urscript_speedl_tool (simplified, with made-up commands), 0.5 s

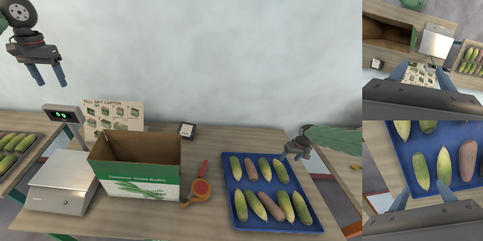R 627 766 533, 0 100 0, -100 0 3, 70. L -444 297 510, -1 100 -7, -100 0 5, 70. Base. Camera 915, 2 68 74, 100 -2 0

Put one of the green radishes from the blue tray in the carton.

right: speedl(in_tool([-0.001, -0.003, 0.072, 0.02, -0.01, -0.02]), a=5)
right: rq_move(80)
left: speedl(in_tool([0.001, 0.000, 0.000, 0.00, 0.00, 0.00]), a=5)
left: rq_move(92)
set_base([0.000, 0.000, 0.002])
